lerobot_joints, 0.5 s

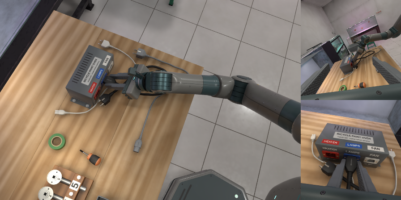R joints 33 28 -34 100 -162 66 29, 768 -217 60, 75 11 -65, 15 -99 0, 33. L joints 20 27 19 116 -80 88 -55, 550 243 307, 35 -92 -16, -91 -29 -31, 128. Torso joints 782. Camera 480 139 1073, 10 -34 -93, -87 -49 9
{"right_j1.pos": 32.6, "right_j2.pos": 27.9, "right_j3.pos": -34.1, "right_j4.pos": 99.5, "right_j5.pos": -161.5, "right_j6.pos": 66.3, "right_j7.pos": 29.4, "right_grip.pos": 26, "left_j1.pos": 20.2, "left_j2.pos": 26.9, "left_j3.pos": 18.9, "left_j4.pos": 115.8, "left_j5.pos": -79.7, "left_j6.pos": 88.0, "left_j7.pos": -55.3, "left_grip.pos": 100, "t1.pos": 782.1}

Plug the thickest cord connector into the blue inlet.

{"right_j1.pos": 34.4, "right_j2.pos": 26.5, "right_j3.pos": -34.6, "right_j4.pos": 95.4, "right_j5.pos": -161.4, "right_j6.pos": 64.0, "right_j7.pos": 28.3, "right_grip.pos": 0, "left_j1.pos": 20.4, "left_j2.pos": 26.8, "left_j3.pos": 18.6, "left_j4.pos": 115.1, "left_j5.pos": -80.0, "left_j6.pos": 88.0, "left_j7.pos": -55.7, "left_grip.pos": 100, "t1.pos": 782.1}
